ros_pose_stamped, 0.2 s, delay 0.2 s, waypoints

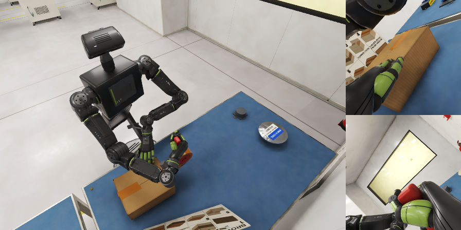R 483 -6 1120, -86 50 7, 50 83 23, 0, tips 51 67 94, 19 34 75, 5 32 75, -8 28 74, -19 28 73. L 343 -115 871, 12 -14 -98, -65 74 -18, 31, tips 55 -104 74, 27 -144 96, 4 -156 99, -18 -146 97, -40 -123 85. Base. Camera 844 -395 1851, -45 49 -75, 76 65 -3
right_pose: {position: {x: 0.4832, y: -0.0063, z: 1.1204}, orientation: {x: -0.097, y: -0.676, z: -0.271, w: 0.678}}
right_gripper: {position: 0.0000}
right_thumb: {thumb_x: 0.0507, thumb_y: 0.0669, thumb_z: 0.0945}
right_index: {index_x: 0.0192, index_y: 0.0340, index_z: 0.0753}
right_middle: {middle_x: 0.0054, middle_y: 0.0321, middle_z: 0.0751}
right_ring: {ring_x: -0.0081, ring_y: 0.0282, ring_z: 0.0739}
right_little: {little_x: -0.0189, little_y: 0.0276, little_z: 0.0731}
left_pose: {position: {x: 0.3435, y: -0.1154, z: 0.8707}, orientation: {x: -0.352, y: 0.931, z: -0.086, w: 0.030}}
left_gripper: {position: 0.0309}
left_thumb: {thumb_x: 0.0552, thumb_y: -0.1039, thumb_z: 0.0740}
left_index: {index_x: 0.0266, index_y: -0.1439, index_z: 0.0961}
left_middle: {middle_x: 0.0042, middle_y: -0.1556, middle_z: 0.0990}
left_ring: {ring_x: -0.0176, ring_y: -0.1457, ring_z: 0.0969}
left_little: {little_x: -0.0402, little_y: -0.1225, little_z: 0.0847}
base: {forward: 0.0000, left: 0.0000, turn_left: 0.000}

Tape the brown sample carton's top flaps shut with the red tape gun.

right_pose: {position: {x: 0.4829, y: -0.0067, z: 1.1153}, orientation: {x: -0.104, y: -0.679, z: -0.267, w: 0.676}}
right_thumb: {thumb_x: 0.0483, thumb_y: 0.0760, thumb_z: 0.0877}
right_index: {index_x: 0.0195, index_y: 0.0339, index_z: 0.0734}
right_middle: {middle_x: 0.0054, middle_y: 0.0321, middle_z: 0.0721}
right_ring: {ring_x: -0.0085, ring_y: 0.0275, ring_z: 0.0713}
right_little: {little_x: -0.0176, little_y: 0.0275, little_z: 0.0704}
left_pose: {position: {x: 0.3422, y: -0.1143, z: 0.8660}, orientation: {x: -0.353, y: 0.933, z: -0.070, w: 0.022}}
left_gripper: {position: 0.0156}
left_thumb: {thumb_x: 0.0551, thumb_y: -0.1038, thumb_z: 0.0741}
left_index: {index_x: 0.0266, index_y: -0.1419, index_z: 0.0981}
left_middle: {middle_x: 0.0044, middle_y: -0.1475, middle_z: 0.1078}
left_ring: {ring_x: -0.0176, ring_y: -0.1421, ring_z: 0.1002}
left_little: {little_x: -0.0407, little_y: -0.1230, little_z: 0.0844}
base: {forward: 0.0000, left: -0.0003, turn_left: 0.000}
